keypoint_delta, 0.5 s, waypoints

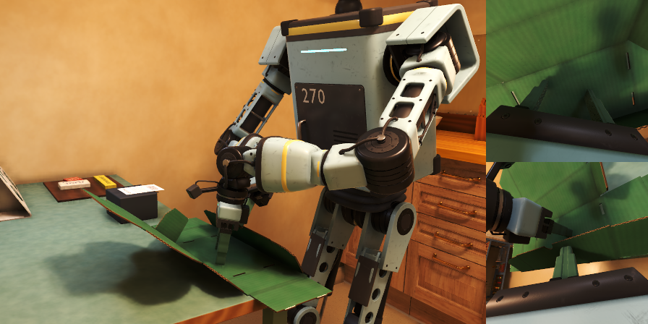R -3 348 1037, -37 65 -66, -59 39 71, 0. L -44 389 947, -17 99 -1, -6 0 100, 71. Base. Camera 1205, 0 19 98, 100 -2 0

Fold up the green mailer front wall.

R531508548501503500501502501 L501511499503499502502500502 B500500500
